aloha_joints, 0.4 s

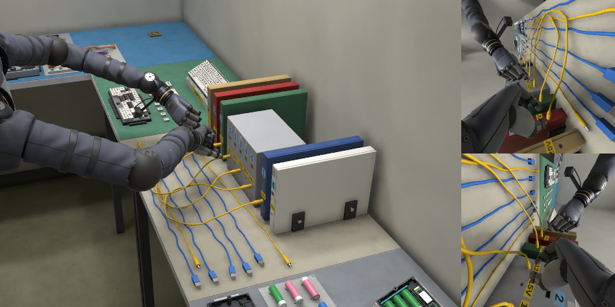R joints 67 14 -93 72 27 -20 -15, 671 77 91, 80 3 -60, -4 100 1, 7, tips 16 32 124, 15 64 125, 6 43 71, -10 41 62, -22 39 56. L joints 60 51 -81 75 -45 25 45, 672 247 90, 79 -8 -61, 10 99 0, 7, tips 15 -31 124, 15 -64 126, 7 -44 69, -10 -41 62, -22 -40 56. Torso joints 784. Base. Camera 167 -1375 983, 31 81 -50, 94 -35 1
[1.050, 0.893, -1.414, 1.311, -0.782, 0.433, 0.782, 0.08, 0.015, -0.031, 0.124, 0.015, -0.064, 0.126, 0.007, -0.044, 0.069, -0.010, -0.041, 0.062, -0.022, -0.040, 0.056, 1.169, 0.248, -1.627, 1.264, 0.465, -0.349, -0.266, 0.07, 0.016, 0.032, 0.124, 0.015, 0.064, 0.125, 0.006, 0.043, 0.071, -0.010, 0.041, 0.062, -0.022, 0.039, 0.056, 0.784, 0.000, 0.000, 0.000]

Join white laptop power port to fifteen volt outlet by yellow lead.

[1.300, 1.000, -1.818, 1.576, -0.931, 0.060, 1.172, 0.08, 0.015, -0.031, 0.124, 0.016, -0.063, 0.125, 0.006, -0.044, 0.072, -0.010, -0.041, 0.064, -0.022, -0.040, 0.059, 1.033, 0.330, -1.450, 1.503, 0.219, -0.659, -0.125, 0.07, 0.015, 0.032, 0.124, 0.015, 0.063, 0.125, 0.006, 0.043, 0.074, -0.010, 0.041, 0.064, -0.021, 0.040, 0.059, 0.784, 0.000, 0.000, 0.000]
